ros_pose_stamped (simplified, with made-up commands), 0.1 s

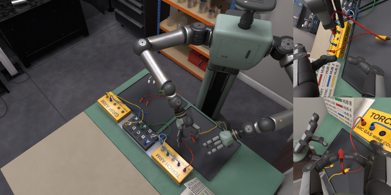R 607 -130 164, 44 58 -69, 30 -82 -50, 8, tips 0 -16 129, 23 77 145, 0 10 131, -23 78 145. L 611 -51 140, 37 -77 -52, -66 17 -73, 23, tips 0 21 129, 23 -97 134, 0 -20 130, -23 -103 129. Base. Camera 1177 -205 1271, -56 -18 -81, -29 96 -1
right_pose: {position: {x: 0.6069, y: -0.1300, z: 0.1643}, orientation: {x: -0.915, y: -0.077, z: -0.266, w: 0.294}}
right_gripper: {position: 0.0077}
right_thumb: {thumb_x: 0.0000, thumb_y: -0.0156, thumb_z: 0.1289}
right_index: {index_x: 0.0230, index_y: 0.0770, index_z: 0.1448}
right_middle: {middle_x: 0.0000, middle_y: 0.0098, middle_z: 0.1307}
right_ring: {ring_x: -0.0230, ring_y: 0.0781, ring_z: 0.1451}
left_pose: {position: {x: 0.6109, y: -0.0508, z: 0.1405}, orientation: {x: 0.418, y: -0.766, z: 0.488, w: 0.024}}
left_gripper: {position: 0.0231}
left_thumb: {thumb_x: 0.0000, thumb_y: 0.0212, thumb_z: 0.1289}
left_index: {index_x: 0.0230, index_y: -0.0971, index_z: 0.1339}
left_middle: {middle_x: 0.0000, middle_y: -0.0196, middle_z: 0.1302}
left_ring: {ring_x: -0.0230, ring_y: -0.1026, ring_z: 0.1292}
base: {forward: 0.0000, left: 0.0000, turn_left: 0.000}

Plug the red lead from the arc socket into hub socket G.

right_pose: {position: {x: 0.6047, y: -0.1680, z: 0.1688}, orientation: {x: -0.931, y: 0.072, z: -0.191, w: 0.304}}
right_gripper: {position: 0.0000}
right_thumb: {thumb_x: 0.0000, thumb_y: 0.0014, thumb_z: 0.1169}
right_index: {index_x: 0.0230, index_y: 0.0771, index_z: 0.1447}
right_middle: {middle_x: 0.0000, middle_y: -0.0182, middle_z: 0.1083}
right_ring: {ring_x: -0.0230, ring_y: 0.0777, ring_z: 0.1453}
left_pose: {position: {x: 0.5932, y: -0.0455, z: 0.1286}, orientation: {x: 0.326, y: -0.844, z: 0.424, w: -0.026}}
left_gripper: {position: 0.0235}
left_thumb: {thumb_x: 0.0000, thumb_y: 0.0213, thumb_z: 0.1292}
left_index: {index_x: 0.0230, index_y: -0.1025, index_z: 0.1286}
left_middle: {middle_x: 0.0000, middle_y: -0.0200, middle_z: 0.1299}
left_ring: {ring_x: -0.0230, ring_y: -0.1019, ring_z: 0.1291}
